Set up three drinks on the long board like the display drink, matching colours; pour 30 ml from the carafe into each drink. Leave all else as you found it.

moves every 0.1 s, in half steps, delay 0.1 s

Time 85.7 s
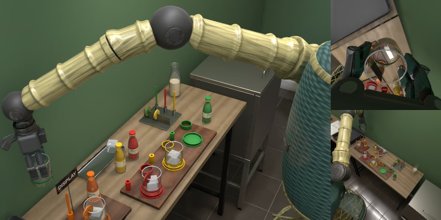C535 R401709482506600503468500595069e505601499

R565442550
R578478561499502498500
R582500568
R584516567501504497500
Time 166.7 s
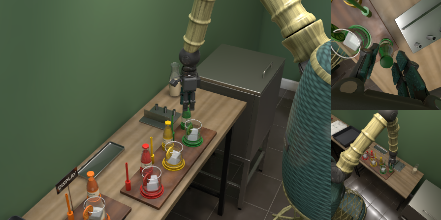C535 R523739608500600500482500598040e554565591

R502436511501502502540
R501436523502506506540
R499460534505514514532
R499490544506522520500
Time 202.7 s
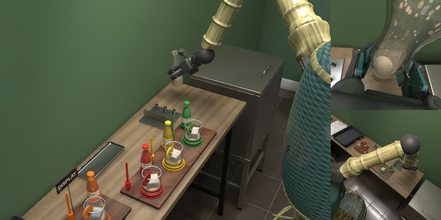C535 R511742679446566553570500572057e591598638

R493574514
R498554501
R502530492
R501508487
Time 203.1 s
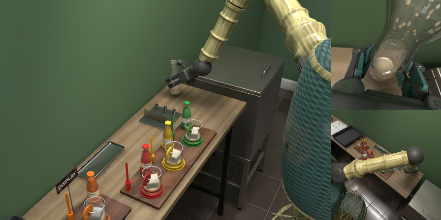C535 R510758684446565554570500571057e590610642

R500498486
hold
hold
R502492492
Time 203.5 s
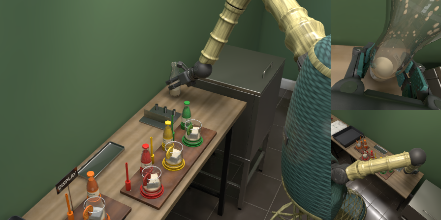C535 R510759684445564554570500571057e589609641

hold
hold
hold
hold
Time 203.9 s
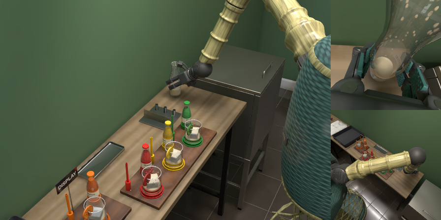C535 R510758683445564554570500571057e589608641

hold
hold
R500502500500500500535
hold
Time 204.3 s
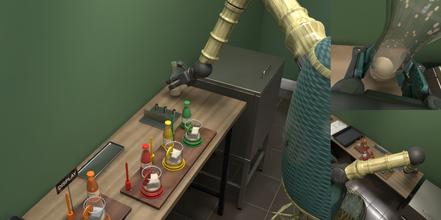C535 R510758683445564554570500571057e589609641

hold
hold
hold
hold
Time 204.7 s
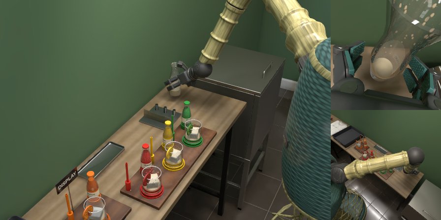C535 R510758683446564554570500571092e590610642

R506504494
R518504480
R534502465
R549496455
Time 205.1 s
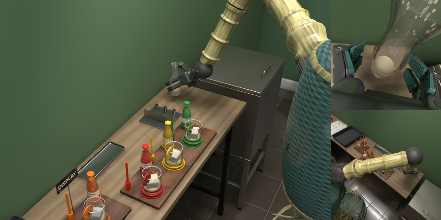C535 R513758680446564554570500571093e592609642

R552478455498500501500
R536450468
R519426482e513428472
R507414493
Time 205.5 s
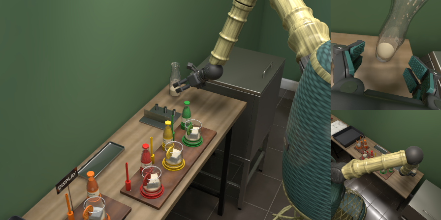C535 R522750672445564553570501571092e595598639

R501412497e493414454
R497410499e474410443
R498420497e474420443
R499434498e472436449
